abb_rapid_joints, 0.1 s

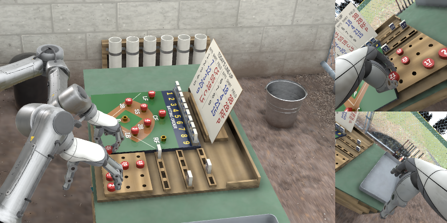R joints 83 88 -36 111 -88 97 -135, 493 -302 1190, 0 0 -100, 100 0 0, 104, tips 9 -10 133, 25 112 135, 7 113 135, -11 113 131. L joints 68 60 -66 137 48 -90 90, 569 145 929, 0 0 -100, -100 0 0, 22, tips 15 -31 134, 27 -69 136, 6 -69 135, -11 -43 67. Torso joints 619. Base. Camera 474 -1216 2039, 18 80 -57, 98 -18 5
T_ROB_R: MoveAbsJ [82.7,87.9,-35.7,110.6,-87.9,96.7,-135.5], vmax, fine, tool0;
T_ROB_R: g_MoveTo 103.7;
T_ROB_R: Set_thumb [8.8,-10.0,133.1];
T_ROB_R: Set_index [24.9,112.3,134.9];
T_ROB_R: Set_middle [6.5,112.7,135.3];
T_ROB_R: Set_ring [-11.4,113.1,131.3];
T_ROB_L: MoveAbsJ [68.2,60.0,-65.8,137.0,48.2,-90.2,90.0], vmax, fine, tool0;
T_ROB_L: g_MoveTo 21.9;
T_ROB_L: Set_thumb [15.3,-30.7,134.4];
T_ROB_L: Set_index [26.5,-68.8,136.2];
T_ROB_L: Set_middle [6.1,-68.8,134.8];
T_ROB_L: Set_ring [-10.5,-43.4,66.8];
Set_torso [619.5];
Set_base [0.0,0.0,0.0];

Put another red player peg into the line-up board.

T_ROB_R: MoveAbsJ [82.7,87.8,-35.8,110.5,-87.9,96.8,-135.5], vmax, fine, tool0;
T_ROB_R: Set_thumb [8.8,-9.9,133.1];
T_ROB_L: MoveAbsJ [70.6,60.7,-63.6,130.8,53.3,-87.8,84.1], vmax, fine, tool0;
T_ROB_L: g_MoveTo 6.9;
T_ROB_L: Set_thumb [16.3,-47.6,129.4];
T_ROB_L: Set_index [24.6,-58.1,133.0];
T_ROB_L: Set_middle [6.0,-63.4,132.8];
T_ROB_L: Set_ring [-10.5,-43.9,63.9];
Set_base [0.1,0.0,0.0];
